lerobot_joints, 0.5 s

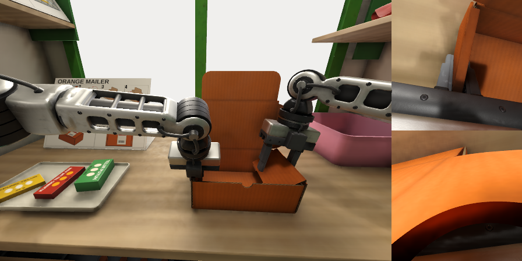R joints 111 37 -97 84 -68 91 -135, 490 -157 57, -1 16 -99, 4 -99 -16, 55. L joints 113 23 -102 103 -94 79 -96, 478 45 24, 42 1 -91, 4 -100 1, 12. Torso joints 198. Base. Head 6 21. Camera 131 10 291, 93 10 -36, 10 -99 0
{"right_j1.pos": 110.9, "right_j2.pos": 36.8, "right_j3.pos": -96.9, "right_j4.pos": 83.6, "right_j5.pos": -67.5, "right_j6.pos": 91.2, "right_j7.pos": -134.8, "right_grip.pos": 50, "left_j1.pos": 113.3, "left_j2.pos": 22.5, "left_j3.pos": -101.5, "left_j4.pos": 103.4, "left_j5.pos": -94.3, "left_j6.pos": 79.3, "left_j7.pos": -96.3, "left_grip.pos": 11, "t1.pos": 197.9, "forward.pos": 0.0, "left.pos": 0.0, "turn_left.pos": 0.0, "pan.pos": 6.0, "tilt.pos": 21.0}

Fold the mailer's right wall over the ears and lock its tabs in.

{"right_j1.pos": 112.6, "right_j2.pos": 38.3, "right_j3.pos": -99.5, "right_j4.pos": 92.9, "right_j5.pos": -77.1, "right_j6.pos": 87.2, "right_j7.pos": -128.8, "right_grip.pos": 28, "left_j1.pos": 112.4, "left_j2.pos": 22.5, "left_j3.pos": -102.8, "left_j4.pos": 104.3, "left_j5.pos": -96.7, "left_j6.pos": 78.0, "left_j7.pos": -95.2, "left_grip.pos": 10, "t1.pos": 196.9, "forward.pos": 0.0, "left.pos": -0.1, "turn_left.pos": 0.0, "pan.pos": 6.0, "tilt.pos": 21.0}
